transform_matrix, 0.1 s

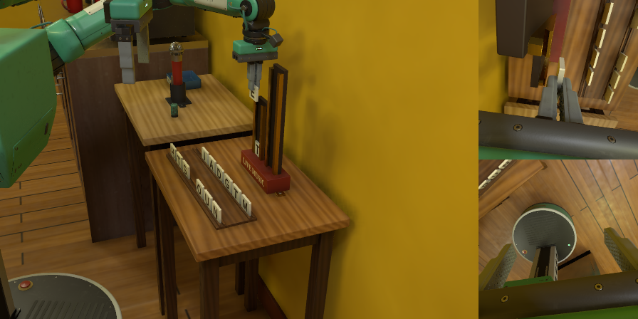R 456 -209 447, 0 0 -100, 0 -100 0, 110. L 665 227 265, 0 0 -100, -91 -41 0, 5. Base. Camera 671 -1078 725, -3 88 -47, 100 4 2
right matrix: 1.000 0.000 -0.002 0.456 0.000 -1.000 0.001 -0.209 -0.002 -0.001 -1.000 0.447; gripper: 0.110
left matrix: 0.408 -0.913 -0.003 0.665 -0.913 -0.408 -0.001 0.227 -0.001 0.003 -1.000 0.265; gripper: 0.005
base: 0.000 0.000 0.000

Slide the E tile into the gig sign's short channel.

right matrix: 1.000 0.000 -0.001 0.456 0.000 -1.000 0.001 -0.208 -0.001 -0.001 -1.000 0.447
left matrix: 0.401 -0.916 -0.006 0.682 -0.916 -0.401 0.001 0.238 -0.004 0.005 -1.000 0.265; gripper: 0.000
